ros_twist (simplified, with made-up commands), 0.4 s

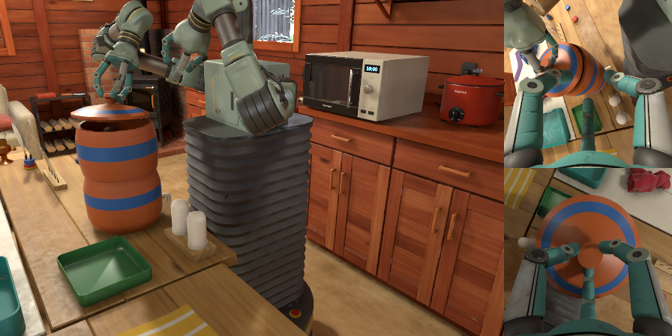R 477 2 393, 48 23 -85, 1 -97 -26, 28, tips 0 -21 145, 21 13 146, -17 11 145. L 337 143 471, 8 -69 -72, -100 -3 -8, 51, tips 0 34 147, 29 -16 147, -29 -16 147. Base. Camera 794 1104 579, -55 -76 -35, -81 59 0

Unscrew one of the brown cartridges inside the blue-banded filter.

right_twist: {linear: {x: -0.003, y: -0.229, z: 0.047}, angular: {x: 0.01, y: 0.02, z: -0.33}}
right_gripper: {position: 0.013}
right_thumb: {thumb_x: 0.000, thumb_y: 0.000, thumb_z: 0.000}
right_index: {index_x: 0.000, index_y: 0.000, index_z: 0.000}
right_middle: {middle_x: 0.000, middle_y: 0.000, middle_z: 0.000}
left_twist: {linear: {x: 0.129, y: -0.130, z: -0.119}, angular: {x: 0.40, y: 0.53, z: 1.16}}
left_gripper: {position: 0.051}
left_thumb: {thumb_x: 0.000, thumb_y: 0.000, thumb_z: 0.000}
left_index: {index_x: 0.000, index_y: 0.000, index_z: 0.000}
left_middle: {middle_x: 0.000, middle_y: 0.000, middle_z: 0.000}
cmd_vel: {linear: {x: 0.000, y: 0.000}, angular: {z: 0.000}}
